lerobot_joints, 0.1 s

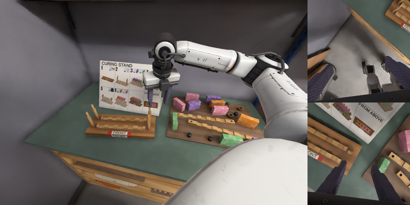R joints 88 62 -77 112 -97 97 68, 463 -308 185, 18 -7 -98, -33 -94 0, 62. L joints 144 27 -127 72 -44 99 -146, 480 216 404, 0 0 -100, 0 -100 0, 128. Torso joints 384. Base. Head -36 40. Camera 139 -50 533, 62 -45 -64, -59 -81 0
{"right_j1.pos": 88.3, "right_j2.pos": 61.9, "right_j3.pos": -76.6, "right_j4.pos": 112.2, "right_j5.pos": -96.8, "right_j6.pos": 97.4, "right_j7.pos": 68.0, "right_grip.pos": 48, "left_j1.pos": 143.8, "left_j2.pos": 26.8, "left_j3.pos": -126.6, "left_j4.pos": 72.3, "left_j5.pos": -44.4, "left_j6.pos": 99.3, "left_j7.pos": -146.4, "left_grip.pos": 100, "t1.pos": 383.9, "forward.pos": 0.0, "left.pos": 0.0, "turn_left.pos": 0.0, "pan.pos": -35.9, "tilt.pos": 39.9}

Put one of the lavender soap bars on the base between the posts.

{"right_j1.pos": 86.1, "right_j2.pos": 69.0, "right_j3.pos": -76.0, "right_j4.pos": 110.7, "right_j5.pos": -97.0, "right_j6.pos": 94.7, "right_j7.pos": 59.2, "right_grip.pos": 72, "left_j1.pos": 143.8, "left_j2.pos": 26.8, "left_j3.pos": -126.6, "left_j4.pos": 72.3, "left_j5.pos": -44.4, "left_j6.pos": 99.3, "left_j7.pos": -146.4, "left_grip.pos": 100, "t1.pos": 383.9, "forward.pos": -0.1, "left.pos": 0.1, "turn_left.pos": 0.0, "pan.pos": -35.9, "tilt.pos": 39.9}
